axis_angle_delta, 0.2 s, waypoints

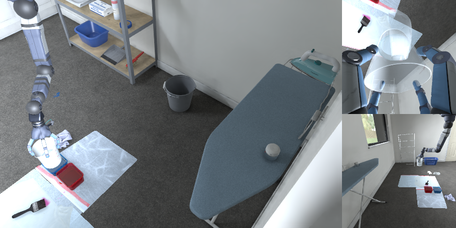R 457 -38 750, 39 -3 -92, 86 36 35, 116, tips 0 -69 146, 62 -1 146, 0 62 146, -63 -1 146. Base. Camera 1376 511 1994, -65 10 -76, 15 99 -1

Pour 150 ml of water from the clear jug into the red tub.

position: 0.0 0.0 -1.8; gripper: 10.1; thumb: 0.0 4.2 -0.5; index: -5.6 -0.8 -1.7; middle: -0.4 -5.3 -1.3; ring: 5.5 0.1 -1.5
base: 0.0 0.0 0.0
